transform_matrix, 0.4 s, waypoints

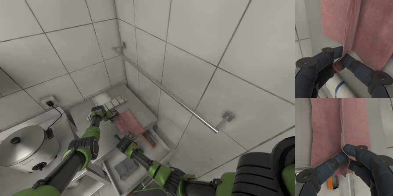R 538 75 312, 78 -23 -58, 35 -61 71, 0, tips 0 -3 146, 12 8 148, -12 5 147. L 743 173 313, 53 -56 -63, -32 56 -77, 0, tips 0 3 145, 12 -6 148, -12 -4 147. Base. Head -8 48. Camera 113 -9 1195, 66 -9 -75, -14 -99 0
right matrix: 0.521 0.346 0.780 0.538 0.757 -0.610 -0.235 0.075 0.394 0.713 -0.580 0.312; gripper: 0.000; thumb: 0.000 -0.003 0.146; index: 0.012 0.008 0.148; middle: -0.012 0.005 0.147
left matrix: -0.784 -0.316 0.535 0.743 -0.609 0.559 -0.563 0.173 -0.121 -0.767 -0.630 0.313; gripper: 0.000; thumb: 0.000 0.003 0.145; index: 0.012 -0.006 0.148; middle: -0.012 -0.004 0.147
base: 0.000 0.000 0.000
head: -0.139 0.838

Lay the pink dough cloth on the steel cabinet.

right matrix: 0.521 0.348 0.779 0.534 0.757 -0.610 -0.234 0.078 0.394 0.712 -0.581 0.310; thumb: 0.000 0.015 0.136; index: 0.012 -0.008 0.140; middle: -0.012 -0.008 0.141
left matrix: -0.783 -0.316 0.535 0.741 -0.610 0.560 -0.562 0.177 -0.122 -0.766 -0.631 0.311; thumb: 0.000 -0.013 0.137; index: 0.012 0.010 0.141; middle: -0.012 0.010 0.141
head: -0.142 0.838
